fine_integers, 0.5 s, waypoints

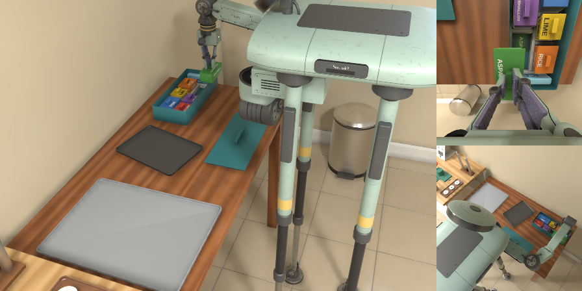R 564 -402 140, 0 0 -100, 100 0 0, 11. Base. Camera -110 1132 961, 32 -74 -60, -93 -36 -5
56418,-40217,13956,22254,22172,12,1120,0,0,0

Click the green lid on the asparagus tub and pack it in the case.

60183,-36629,10140,22259,22165,-12,26,-5,15,3
